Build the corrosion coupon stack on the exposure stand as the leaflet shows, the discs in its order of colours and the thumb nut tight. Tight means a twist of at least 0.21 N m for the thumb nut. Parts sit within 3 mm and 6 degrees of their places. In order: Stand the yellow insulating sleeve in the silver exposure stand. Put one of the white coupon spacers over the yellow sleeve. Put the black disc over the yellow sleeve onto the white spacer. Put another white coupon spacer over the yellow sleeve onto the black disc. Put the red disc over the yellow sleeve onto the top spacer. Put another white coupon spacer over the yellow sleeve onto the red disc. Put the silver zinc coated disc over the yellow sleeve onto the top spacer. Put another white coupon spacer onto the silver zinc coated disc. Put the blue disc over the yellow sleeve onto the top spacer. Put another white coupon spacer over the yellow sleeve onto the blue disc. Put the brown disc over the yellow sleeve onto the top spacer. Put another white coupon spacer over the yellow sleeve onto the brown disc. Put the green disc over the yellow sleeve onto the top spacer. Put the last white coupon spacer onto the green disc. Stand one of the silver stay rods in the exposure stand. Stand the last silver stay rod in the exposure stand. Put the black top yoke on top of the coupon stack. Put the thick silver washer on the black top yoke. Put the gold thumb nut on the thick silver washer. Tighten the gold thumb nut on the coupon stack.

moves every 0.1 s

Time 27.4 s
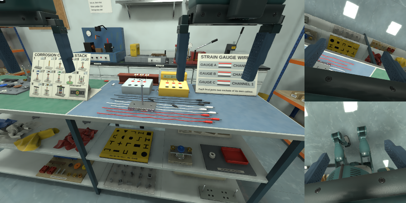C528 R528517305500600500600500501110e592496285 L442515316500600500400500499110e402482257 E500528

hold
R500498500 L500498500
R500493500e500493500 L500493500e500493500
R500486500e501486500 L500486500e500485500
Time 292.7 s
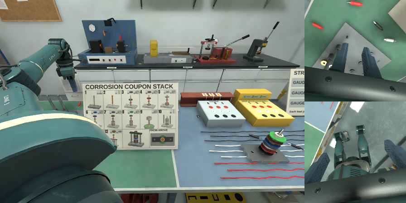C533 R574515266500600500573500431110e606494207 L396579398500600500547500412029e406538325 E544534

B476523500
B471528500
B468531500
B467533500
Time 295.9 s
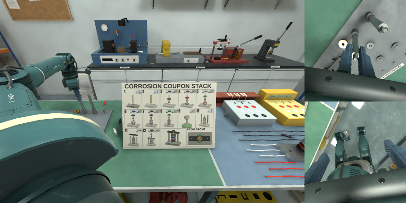C533 R574515266500600500573500431110e606494206 L396594399500600500547500412013e407538325 E544534

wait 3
L500492500
L500482500
L500473500
L501468500
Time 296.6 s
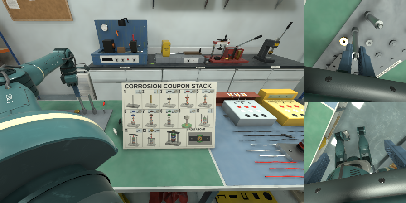C533 R574515266500600500573499431110e606493206 L396587399500600500547500412013e407538325 E544534

L503465497501500498500
L506463492502500496500
L513463483504501492500
L520465474506502487500e474486464
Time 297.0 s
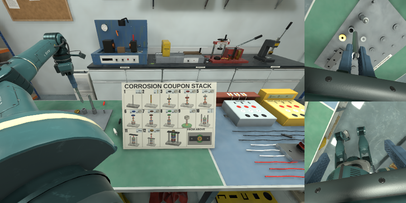C533 R574515266500600500573499431110e606493206 L400571395506600504546500411013e404534321 E544534

L523465468507502484500e473490459
L526465467507503483500
L529466468507504484500
L532467469506505484500
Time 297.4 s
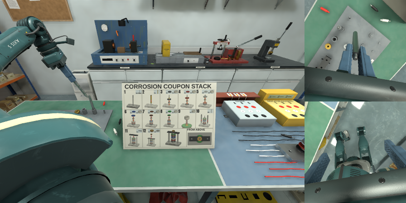C533 R574515266500600500573499431110e607494206 L411556381529594515542501409013e393532304 E544534

L536471469505507485500
L541475470505510486500
L545481472504512487500e495512489
L548486474502514488500e498513497
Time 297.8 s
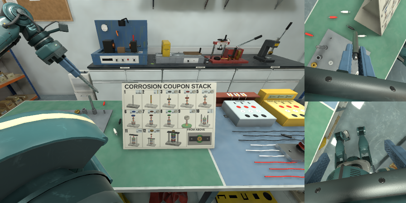C533 R574515266500600500573500431110e606494207 L428545368550585516530501404013e390535295 E544534

L551492477501516490500
L552496478501517491500
L553497479500517492500
L553498480500516493500
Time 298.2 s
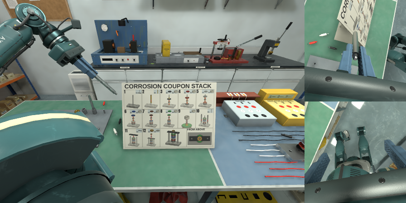C533 R574515266500600500573500431110e606494206 L451542358563578503505500400013e390538297 E544534

L553499480499515494500
L552498481499513495500
L552497483500510497500e512502526
L552497484500508498500e515502529
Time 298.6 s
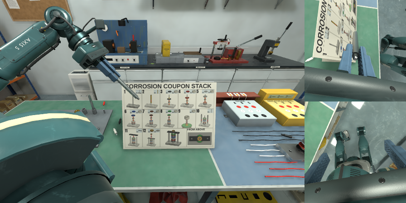C533 R574515266500600500573499431110e606494206 L474541350567574491486500401013e394538307 E544534

L552497485500506499500e518500531
L552496486500503501500e523500535
L551496488500500503500
L551495490501497504500
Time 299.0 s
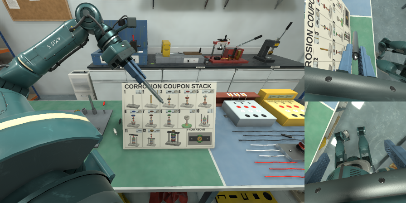C533 R574515266500600500573499431110e606494206 L496540344564576487481500402013e405538322 E544534

L550495491501494506500
L550495492502492508500
L550494493502490509500
L550494494501488510500
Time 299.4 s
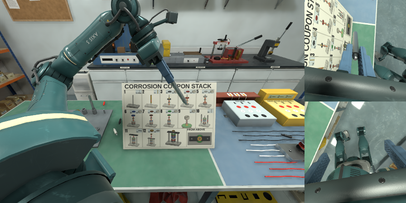C533 R574515266500600500573499431110e606494206 L519538341555583496492500400013e428537341 E544534

L549494494500486511500
L549493494500486511500
L549493494500486511500
L548494493499486511500e560470497
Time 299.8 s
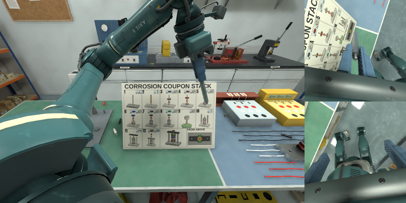C533 R574515266500600500573499431110e606494206 L541535338539592505513500401013e460529348 E544534

L548494492498486511500e554460488
L548493492497486511500e550457481
L548493493497487510500e553463475
L547496493496487510500e555472470
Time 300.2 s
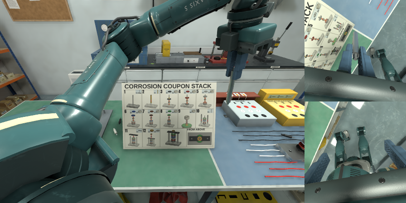C533 R574515266500600500573499431110e606493207 L562532335521598507534500406013e484511341 E544534

L541505492495488511500e553483469
L534514492495490511500e548495472
L524523494495493509500
L515528495496496507500
